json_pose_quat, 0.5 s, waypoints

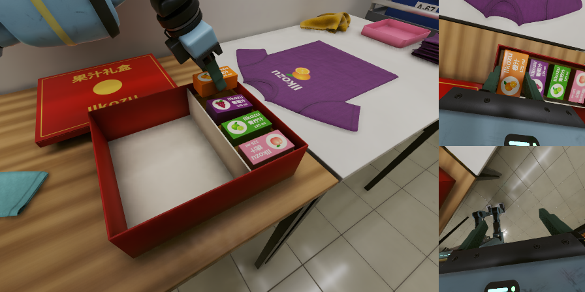R 335 -356 241, 0 0 -100, 0 -100 0, 110. L 616 35 113, 21 -36 -91, -86 -52 0, 46. Base. Head 3 49. Camera 225 4 338, 66 3 -75, 5 -100 0
{"right": {"position": [0.335, -0.356, 0.241], "rotation": [0.000, -1.000, 0.000, 0.000], "gripper": 0.110}, "left": {"position": [0.616, 0.035, 0.113], "rotation": [0.107, 0.851, -0.479, 0.186], "gripper": 0.046}, "base": [0.000, 0.000, 0.000], "head": [0.051, 0.850]}

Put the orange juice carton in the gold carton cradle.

{"left": {"position": [0.618, 0.036, 0.094], "gripper": 0.042}}
